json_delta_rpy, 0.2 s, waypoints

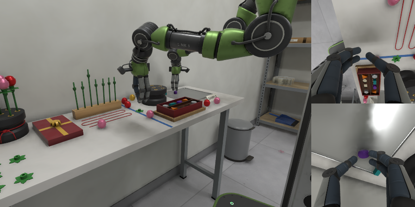R 593 -290 45, -1 4 -100, -25 97 4, 26, tips 0 -23 145, 12 21 147, -12 21 147. L 492 235 122, -4 2 -100, 88 -48 -4, 11, tips 0 15 145, 12 -13 146, -12 -14 147. Base. Camera 63 819 334, 50 -81 -31, -85 -52 -1

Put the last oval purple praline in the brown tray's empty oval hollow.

{"right": {"position": {"x": -0.3, "y": 0.5, "z": -16.3}, "grip": 0.25, "thumb": {"thumb_x": 0.0, "thumb_y": -1.8, "thumb_z": -0.1}, "index": {"index_x": 0.0, "index_y": 2.3, "index_z": 0.0}, "middle": {"middle_x": 0.0, "middle_y": 2.0, "middle_z": 0.0}}, "left": {"position": {"x": 0.0, "y": -0.2, "z": -0.1}, "thumb": {"thumb_x": 0.0, "thumb_y": 0.3, "thumb_z": 0.1}, "index": {"index_x": 0.0, "index_y": 0.4, "index_z": -0.5}, "middle": {"middle_x": 0.0, "middle_y": 0.1, "middle_z": 0.0}}, "base": {"forward": 0.0, "left": -0.1, "turn_left": 0.0}}
